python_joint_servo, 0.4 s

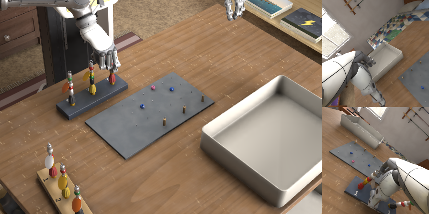R joints 100 76 -83 126 -107 67 -109, 522 -171 104, 3 1 -100, 99 14 3, 28, tips 15 20 122, 17 81 124, 7 47 80, -11 43 71. L joints 99 54 -56 100 77 -98 65, 678 135 322, 0 0 -100, -100 0 0, 104, tips 9 10 133, 25 -112 135, 6 -113 135, -11 -113 131. Torso joints 571. Camera 1686 -809 1203, -58 43 -69, 56 83 5
right.servo_j([1.746, 1.319, -1.442, 2.203, -1.863, 1.176, -1.898])
right.gripper.move(0.028)
right.move_thumb(0.015, 0.020, 0.122)
right.move_index(0.017, 0.081, 0.124)
right.move_middle(0.007, 0.047, 0.080)
right.move_ring(-0.011, 0.043, 0.071)
left.servo_j([1.728, 0.939, -0.970, 1.748, 1.344, -1.702, 1.140])
left.gripper.move(0.104)
left.move_thumb(0.009, 0.010, 0.133)
left.move_index(0.025, -0.112, 0.135)
left.move_middle(0.006, -0.113, 0.135)
left.move_ring(-0.011, -0.113, 0.131)
torso.move(0.571)

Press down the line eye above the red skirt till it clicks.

right.servo_j([1.737, 1.317, -1.445, 2.209, -1.879, 1.172, -1.888])
right.gripper.move(0.027)
right.move_thumb(0.015, 0.021, 0.122)
right.move_index(0.017, 0.080, 0.124)
right.move_middle(0.007, 0.047, 0.081)
